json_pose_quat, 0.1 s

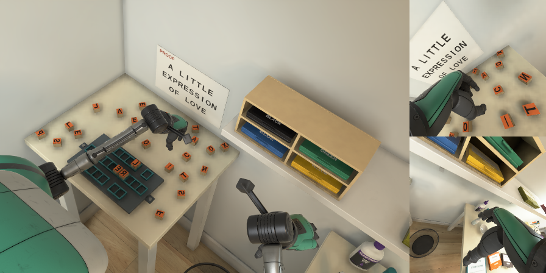R 544 -54 273, 0 0 -100, 100 0 0, 96, tips 15 -12 123, 21 106 124, 4 106 125, -13 107 122, -28 104 102. L 533 431 60, -1 -1 -100, -88 -48 1, 22, tips 15 -21 124, 15 -72 125, 7 -43 74, -10 -41 66, -22 -40 59. Base. Camera 132 -235 1060, 39 50 -77, 87 -47 13
{"right": {"position": [0.544, -0.054, 0.273], "rotation": [0.001, 0.707, 0.707, 0.000], "gripper": 0.096, "thumb": [0.015, -0.012, 0.123], "index": [0.021, 0.106, 0.124], "middle": [0.004, 0.106, 0.125], "ring": [-0.013, 0.107, 0.122], "little": [-0.028, 0.104, 0.102]}, "left": {"position": [0.533, 0.431, 0.060], "rotation": [0.005, 0.860, -0.510, -0.002], "gripper": 0.022, "thumb": [0.015, -0.021, 0.124], "index": [0.015, -0.072, 0.125], "middle": [0.007, -0.043, 0.074], "ring": [-0.010, -0.041, 0.066], "little": [-0.022, -0.040, 0.059]}, "base": [0.000, 0.000, 0.000]}

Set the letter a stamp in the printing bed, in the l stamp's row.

{"right": {"rotation": [0.000, 0.707, 0.707, 0.000]}, "left": {"position": [0.589, 0.440, 0.051], "rotation": [-0.001, 0.864, -0.504, -0.002], "gripper": 0.021, "middle": [0.007, -0.044, 0.074]}}
